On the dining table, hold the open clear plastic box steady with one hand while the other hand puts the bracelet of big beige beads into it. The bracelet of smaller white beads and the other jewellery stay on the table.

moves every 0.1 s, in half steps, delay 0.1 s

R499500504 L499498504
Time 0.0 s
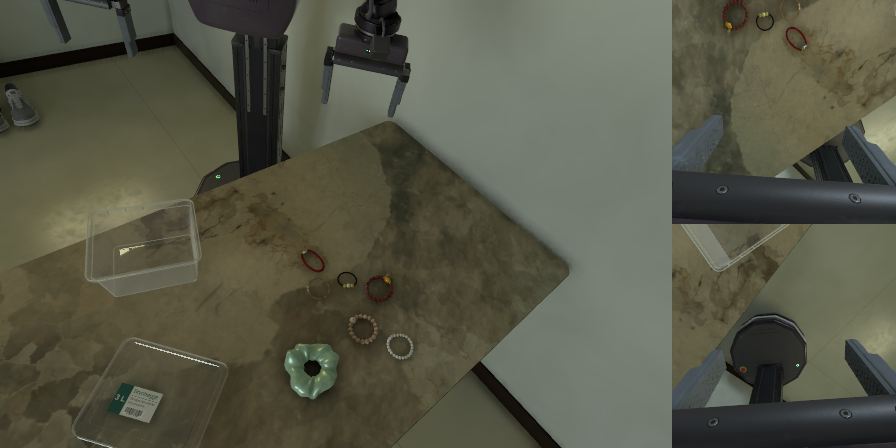C551 R408604423500600500401500511110e371528491 L526604403500600500401500511110e546533476

R499504504 L499502504
R499514504e504516495 L499514504e493516494
R499528502e506532495 L498528501e493532494
R498540501e504542495 L499540502e496542493
R498550501e498546491 L499550502e500546494
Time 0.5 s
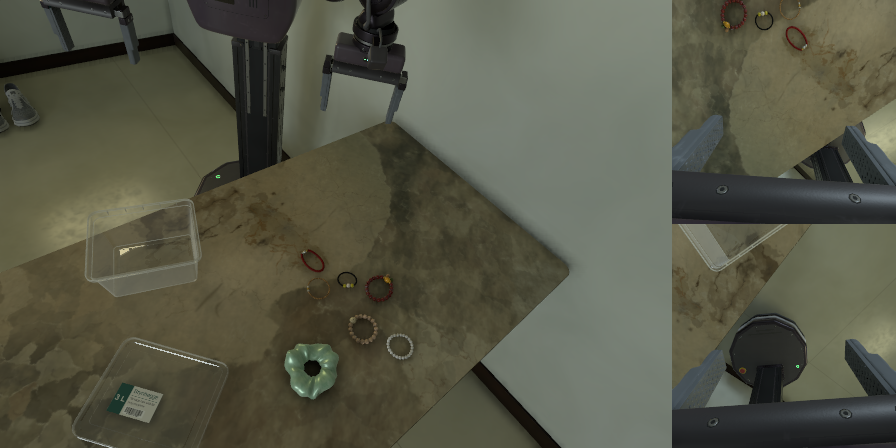C551 R408609423500600500401500511110e371531491 L525608403500600500401500511110e546536476

R499548504e500546494 L499546504e498544493
R499542504e502544494 L499542504e495544494
R499536504e503542497 L499538504e495542494
R499536504e506540495 L499536504e493540494
R499536502e506540495 L498534501e493540494
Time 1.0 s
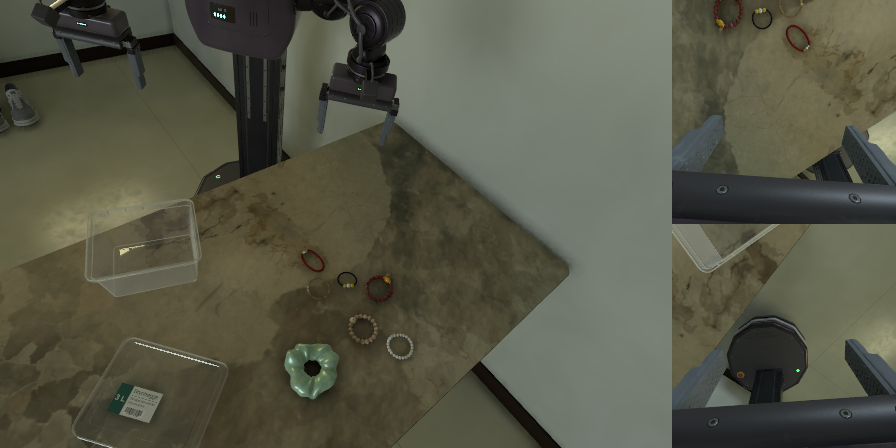C551 R407621423500600500401500511110e370543490 L526621403500600500401500511110e547548476

R499536502e506540495 L498536501e493540494
R499538502e504542495 L499538504e495540494
R499540502e504542495 L499538504e495540494
R499534504e505538497 L499532502e493538496
R499520504e508530500 L499520502e488532497
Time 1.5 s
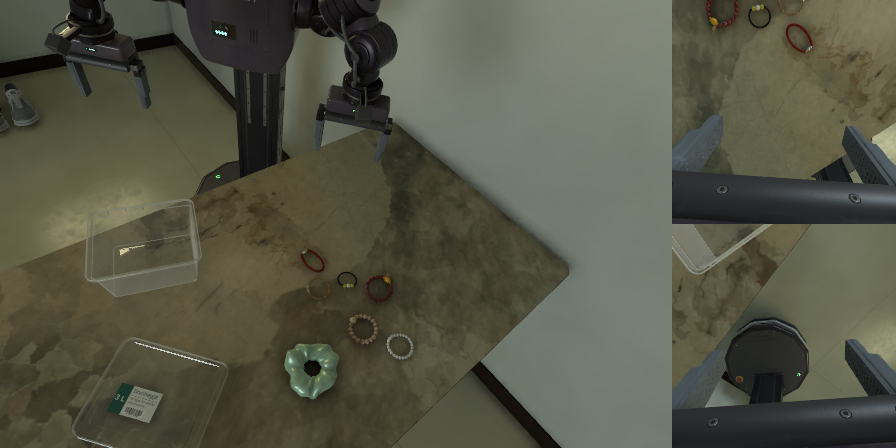C551 R408632423500600500401500511110e370554490 L525632403500600500401500511110e547559476

L499506504
hold
hold
hold
R498502501
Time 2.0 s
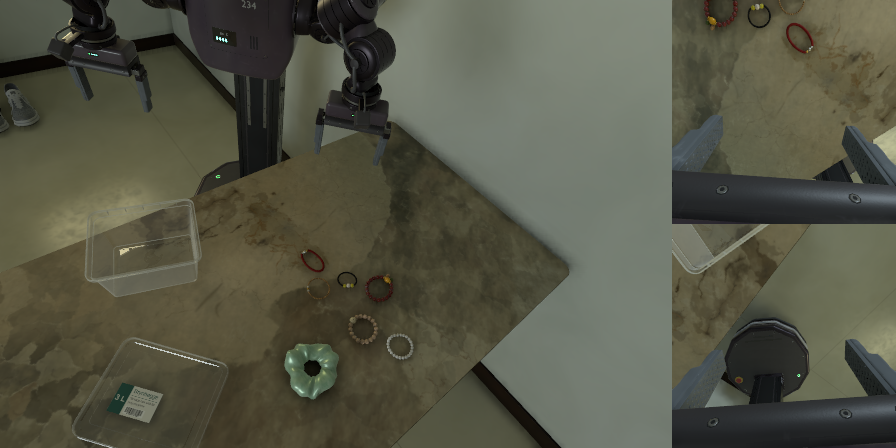C551 R408634423500600500401500511110e371558491 L525633404500600500401500511110e546563476

R497502497500500500494 L507504506498498499492
R495506488498498499500 L525520522494496498500e532502528
R495512476497494497482 L548536537488492499478e558508552
R492516464497492497500 L562548545482488499500e579524566
R491520458497492497477 L568556545477484500471e583536574
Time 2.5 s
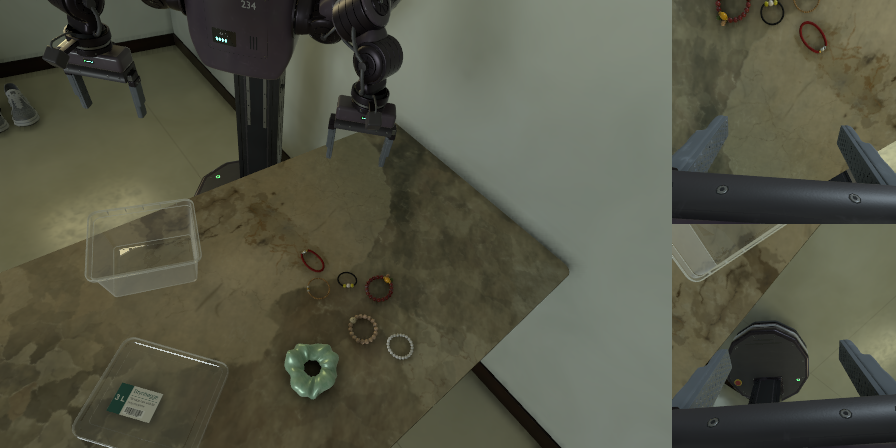C551 R406636419501600499400501508093e371559489 L533639409501600494400501506093e554563483

R490522454495490496500 L572560539475484499500e578546575
R487524451495488496482 L570564533473482499481e569552572
R487524451495486494500 L569566522473482499500e563566564
R487524452493486494484 L566570511474482497483
R489524453493486494500e500536465 L560574492476482497500
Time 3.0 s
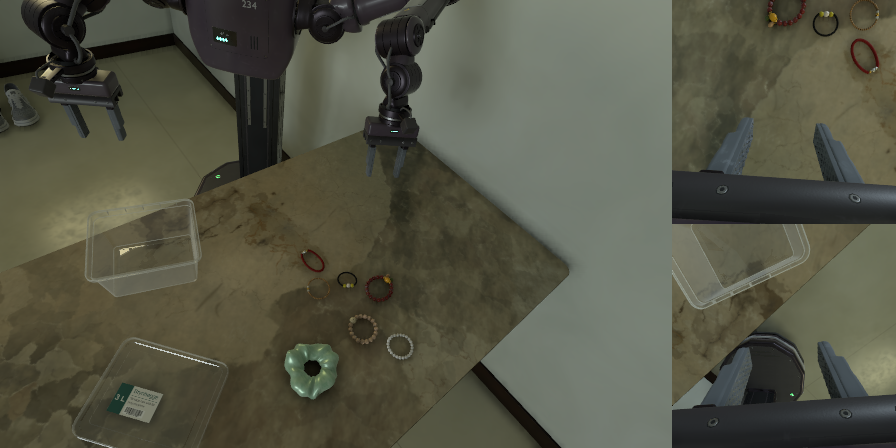C551 R404642405506600496400505497054e374563482 L552657417504595470401501490049e575578504

R491522460495488496500e500538465 L551566481480486498500
R494514477 L531536486488492497500e520556504
R497502497498498499500 L511508499e518560497
Le514558494
Le511556491
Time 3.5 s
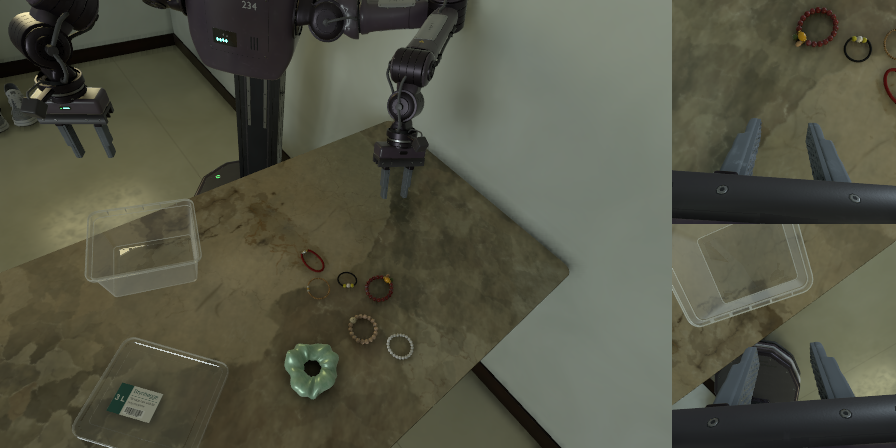C551 R403646398508599493401508490047e374569476 L561669413509591459402501481041e583596509

R498500501 Le508552488
Le505546489
Le504536493
Le502528492
Le504528493
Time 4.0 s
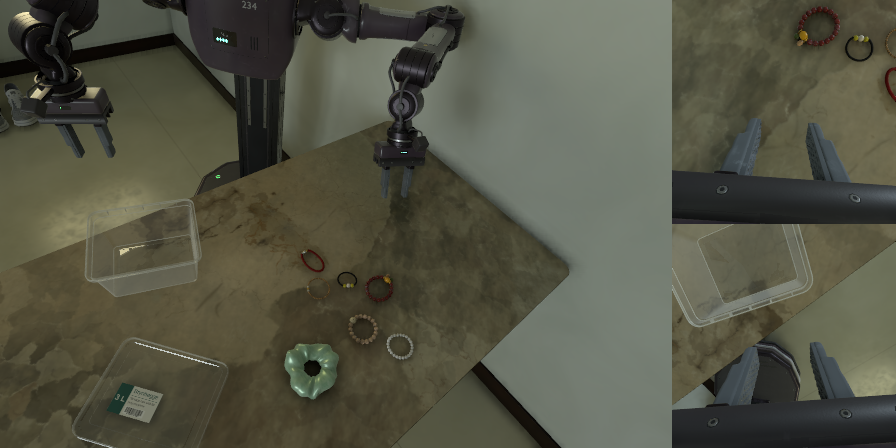C551 R403646398508599493401507490047e373569476 L561669413509591459402501481041e585607508

hold
hold
Le502514492
R498504493499498498493 L503512488498496501491
R495514474497492497500 L513536456490492499500
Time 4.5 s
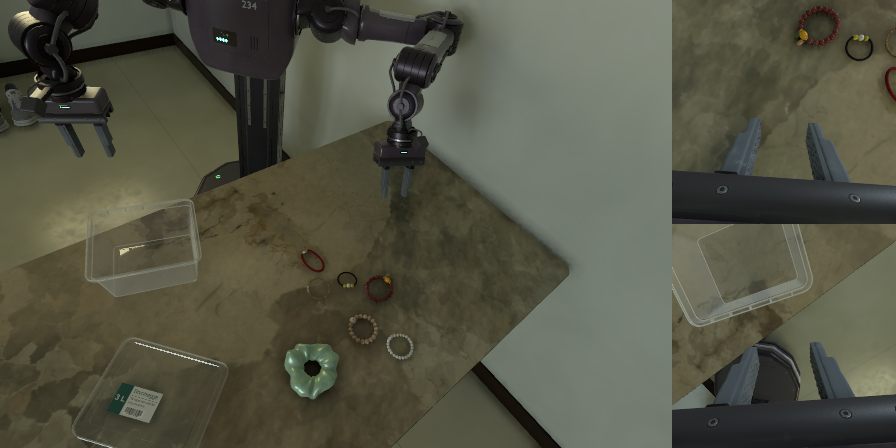C551 R402646398508599493401508490047e373569476 L561669413509591459402501481041e586610508

R491524458495486496500 L517552428488492499500
R489530451495484494500e510542465 L509550411e484560433
R489530453493486494500e509548463 L496542405
R489530457493488494500e514548465 L486528402
R489528459495488494500e525548465 L481526407
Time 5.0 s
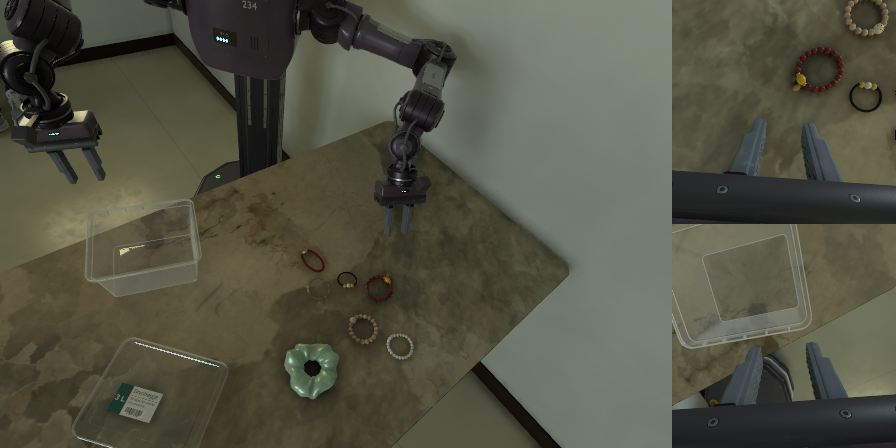C551 R401653385514599490403511477040e376577469 L563682391511589455403500477032e582622494

R491530460495488496500e533546466 L478518404
R494534463495490496500 L474516403
R495536467497492497500 L472514402
R493532475497494497500 L471510404
R497530482 L472506409
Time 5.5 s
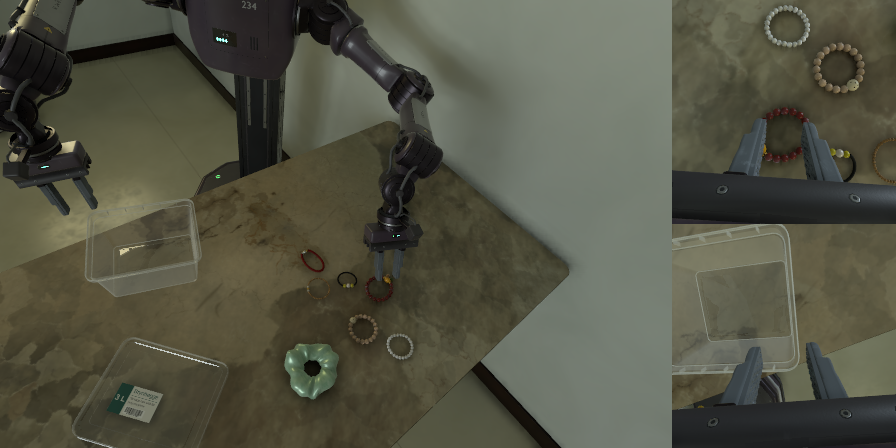C551 R399663374519598489406514467040e382589462 L557687364511589455403500477032e567633470

R497526489 L473504421
R499522496 L478502440
R499516502 L486500461
L492496483
hold
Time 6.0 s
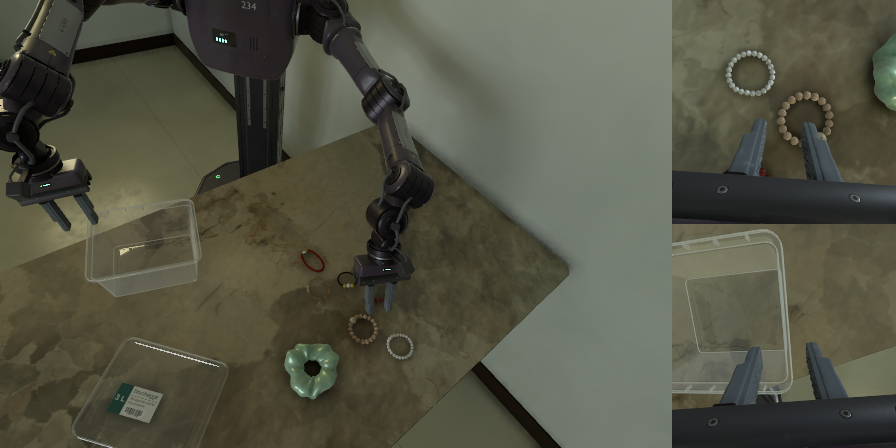C551 R399669371519597488407514467040e386595459 L552689346511589455403500477032e549630454

hold
R498500506
hold
hold
R497500510 L496496507
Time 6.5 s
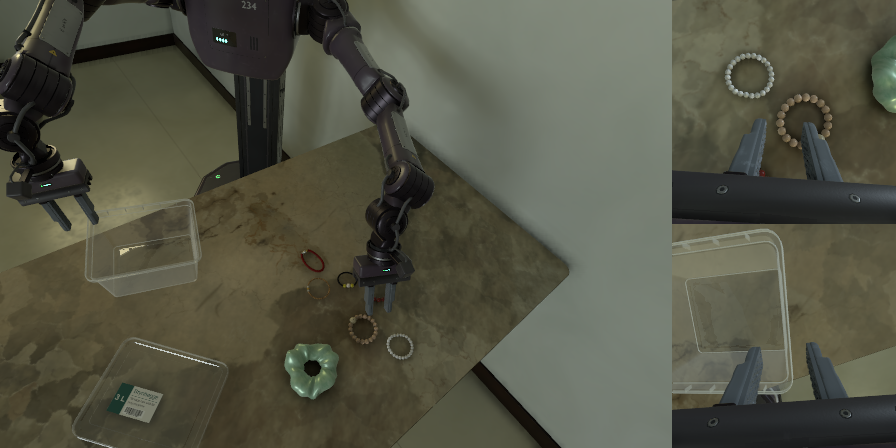C551 R399669371519597488407514467040e385595459 L552689346511588455403500477032e548630454

L495496509
hold
hold
hold
R498500506
R500512506 L500508500
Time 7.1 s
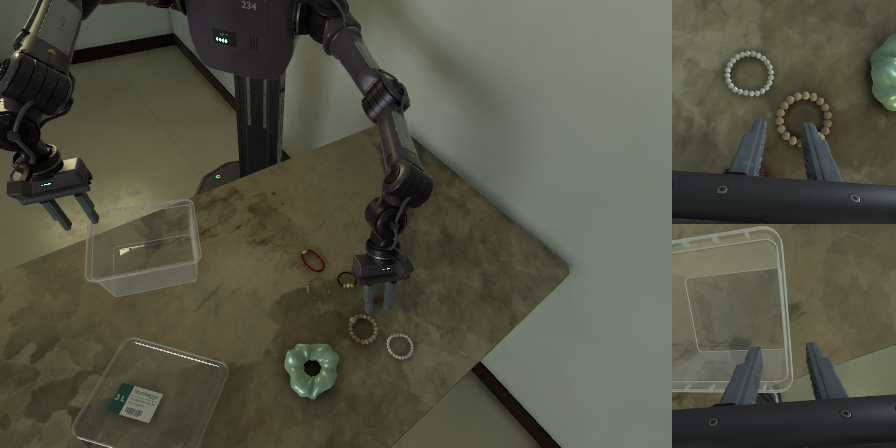C551 R399669372519597488407514467040e385594459 L552689347511588455403500477032e549630454

R503534503 L504530495
R506548500 L505544491
R504550499499502502500 L505546491
R503540503 L502538492498500499500
R501528504500500500500 L501526498
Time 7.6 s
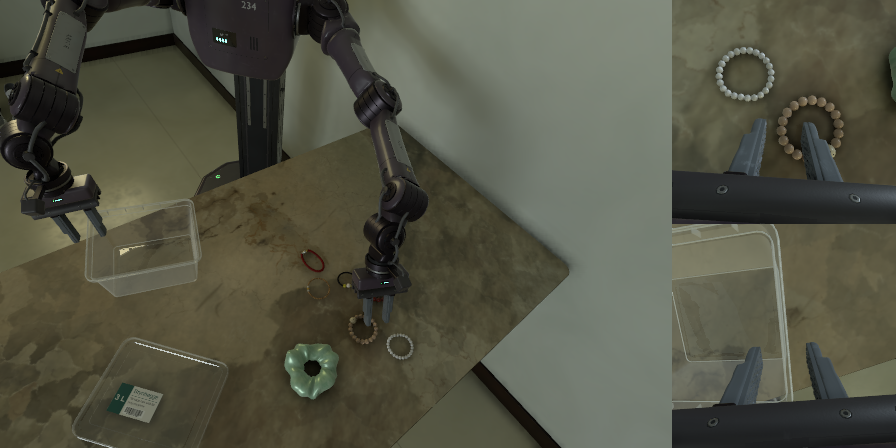C551 R400679371518598488406513468040e385600458 L553699344511588455403500477032e544631452

R500514506 L499514504
R500504506 L498504506
hold
R498500506
R498500506500500500468 L496494505500500500475
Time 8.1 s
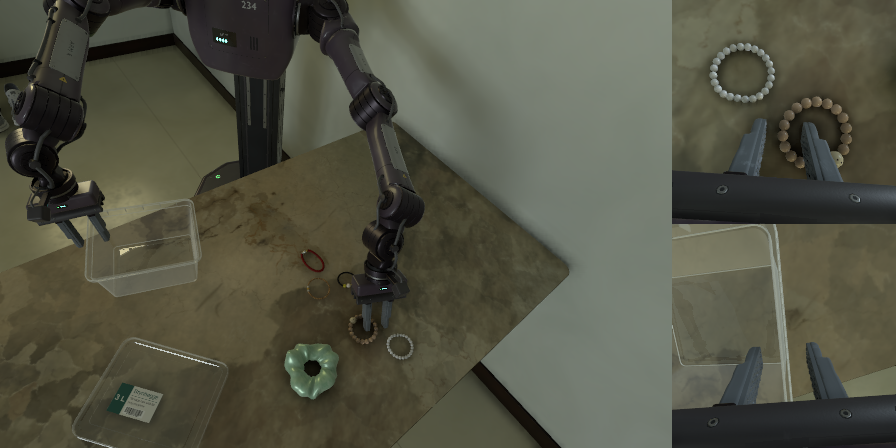C551 R400682371518598488406514467040e385602457 L553702343511588454403500477032e542632451

hold
L498496506
hold
hold
hold
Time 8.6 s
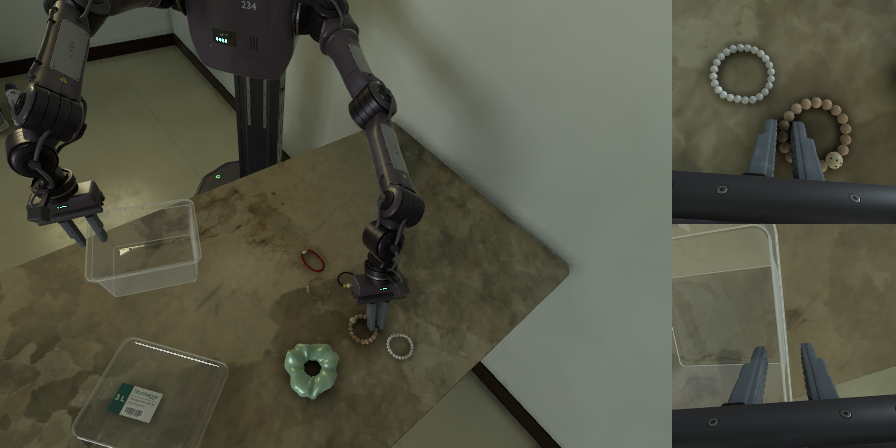C551 R400682371518598488406514467023e386602457 L553702343511588454403500477009e542632451

hold
hold
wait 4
R498498506 L498496508
hold
L498496508
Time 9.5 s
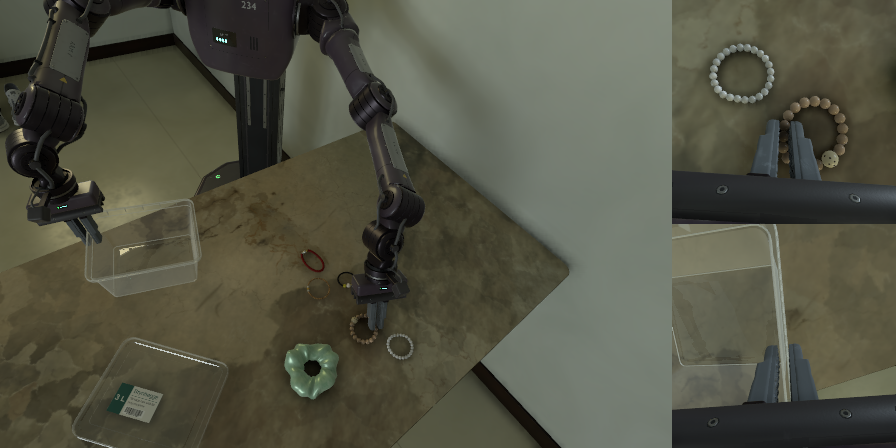C551 R400682371518598488406514467009e386602457 L553702343511588454403500477009e542632451

hold
hold
L496468505
L496436507
L489410509
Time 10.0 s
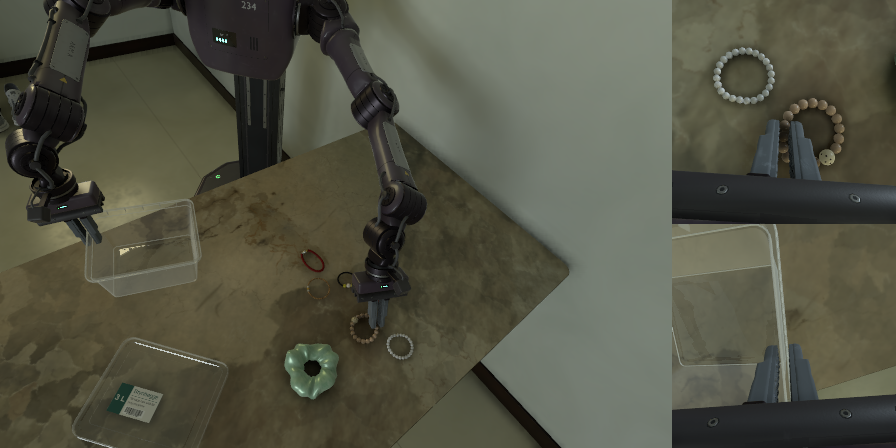C551 R400682370518598488406514467009e386602457 L553698343511588454403500477009e543632451

R498498508 L483400510
L474408509
L474430509
L485462508
hold
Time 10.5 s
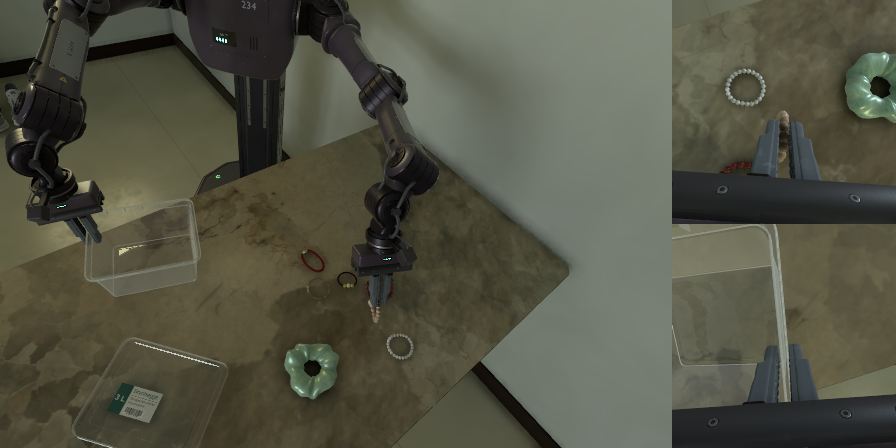C551 R400682371518598488406514467009e386602457 L548676345511588454403500477009e546625451

hold
hold
L496496505
hold
L485488508500502500500
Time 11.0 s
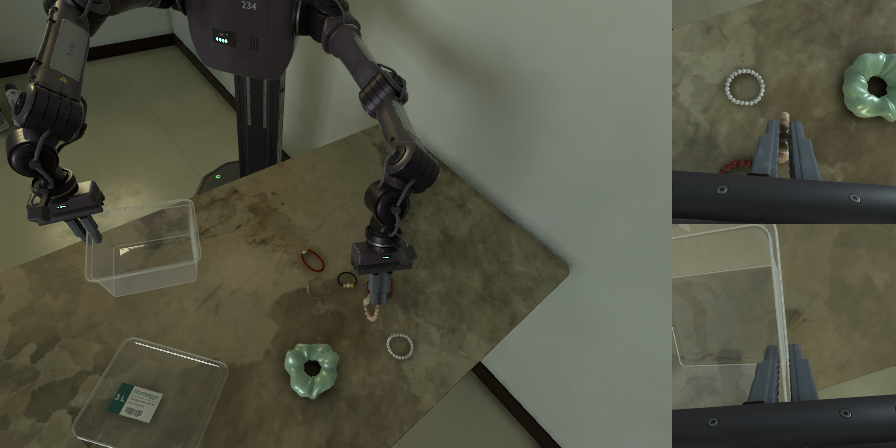C551 R400682371518598488406514467009e386602457 L548676345511588454403500477009e546624451

L458472515501508498500
L434454520501516496500
L416446526504522495500
L411448527506524493500
L416456526506524495500e473476484
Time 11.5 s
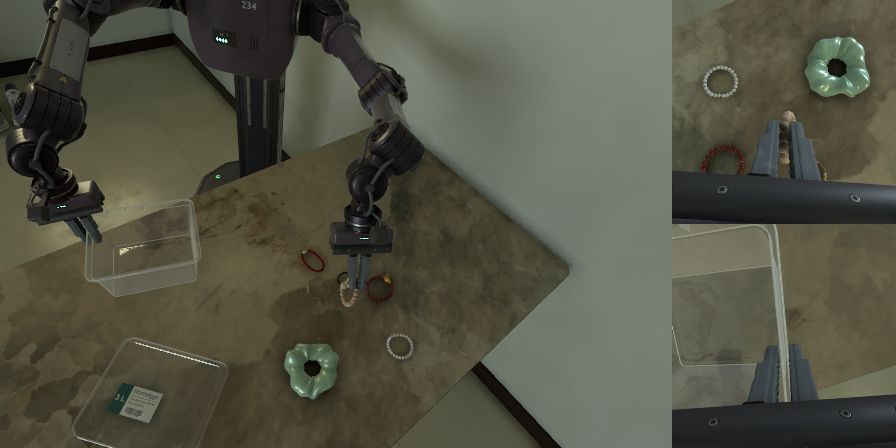C551 R400682371518598488406514467009e386602457 L533666349508589455401503490009e545623451

L422460524504522495500e481456488
R500498506 L418462524504524493500e480432490
L409460528506530493500e472426490
L401460532506534493500e465430490
L399466533507534491500e455438491
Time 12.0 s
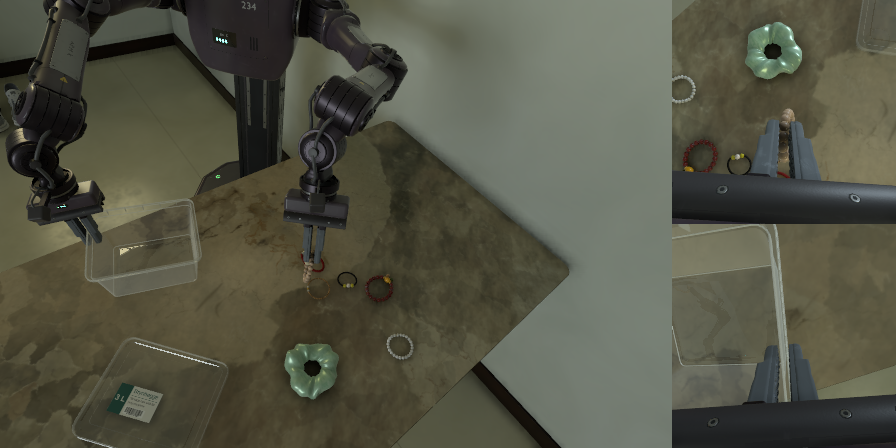C551 R400682371518598488406514467009e386602457 L510655355502590458402509515009e541610449

L397472533507534491500e446448491
L397478531509534492500e436454492
L397482533509536492500e429454492
L397486533507536491500e428456498
L394490534507534491500e418458502
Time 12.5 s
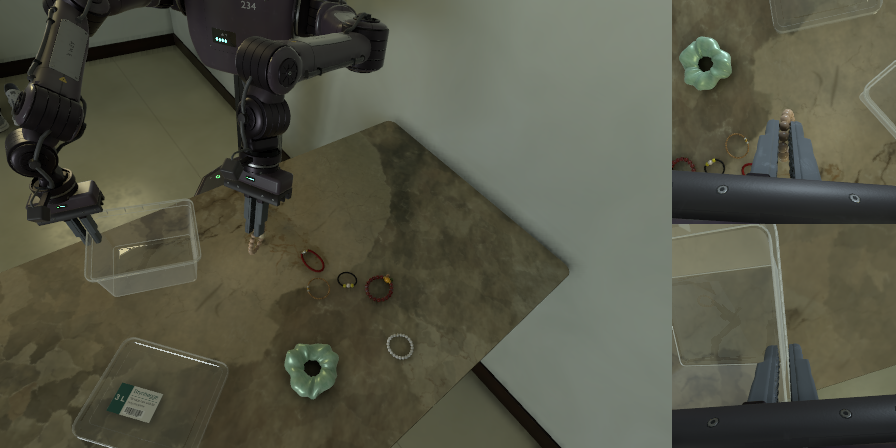C551 R400682371518598488406514467009e386602457 L481649363496593464413515547009e528594447

L394494534506534493500e414464502
L393498532506534493500e408470509
L397500533504532493500e401474511
L397504533504530493500e401492513
L399512531506528493500e396514514
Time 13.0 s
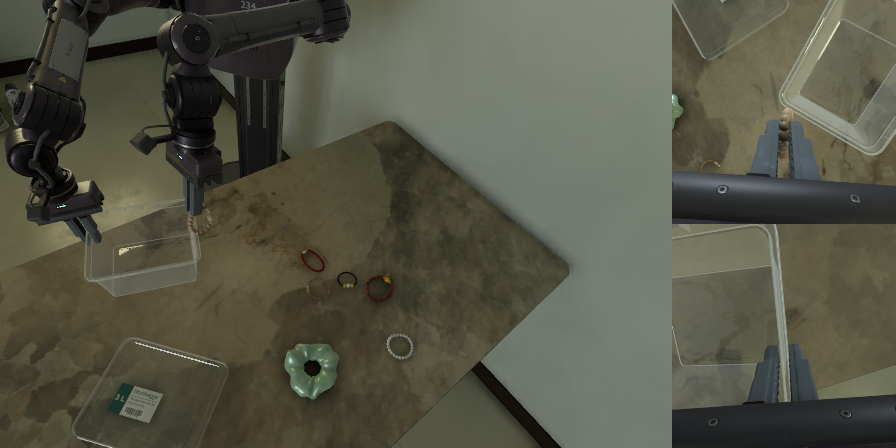C551 R400682371518598488406514467009e386602457 L452649371493595471434518573009e506584449

L410536530506526495500
L426562527504524495500
L456586516501518496500
L483598510501510498500
L501604504
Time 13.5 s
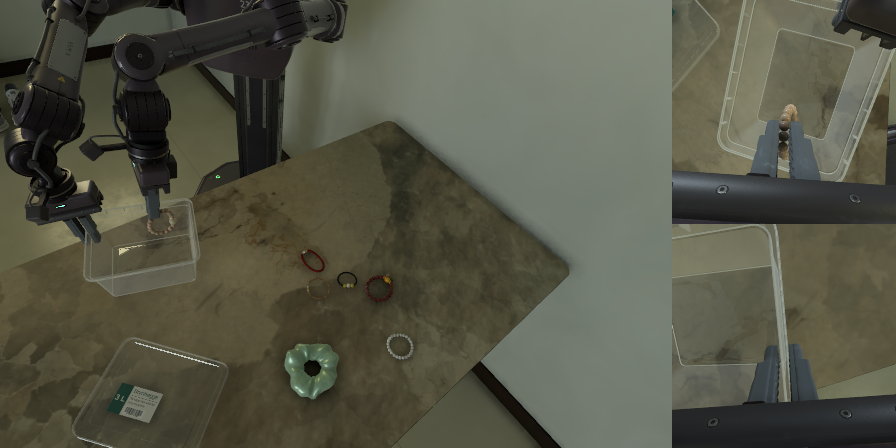C551 R400682371518598488406514467009e386602457 L432665376493597476452518586009e487591451

L503602503
L507592498
L509580490
L513564483500502500500
L516552480
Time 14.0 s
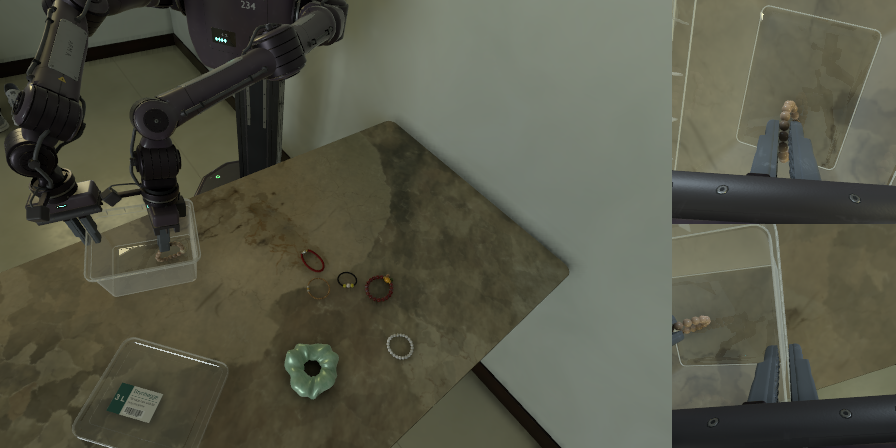C551 R400682371518598488406514467009e386602457 L433690374493597477453517586009e487605447

L514536481
L512526489
L507512496
L508504502
hold
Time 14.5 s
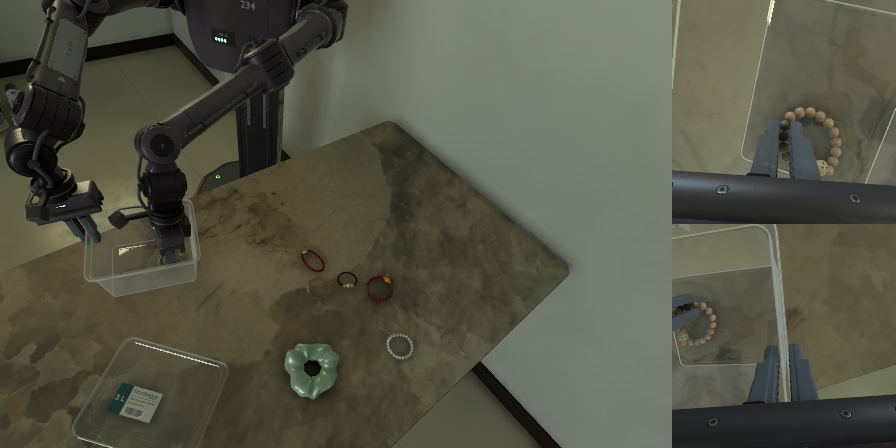C551 R400682371518598488406514467009e385602457 L435698369493597477453517587009e481615449

hold
hold
hold
hold
L509498507
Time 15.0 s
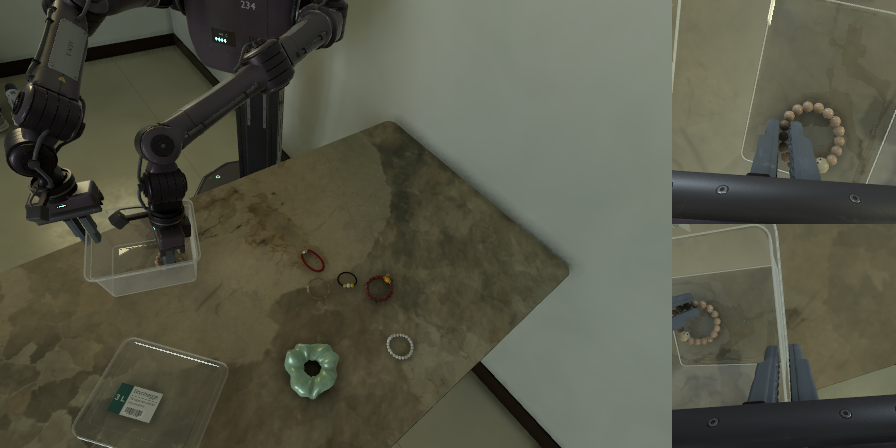C551 R400682371518598488406514467009e386602457 L435699369493597477453517587009e481615449

L510498507
L509498507
hold
hold
hold
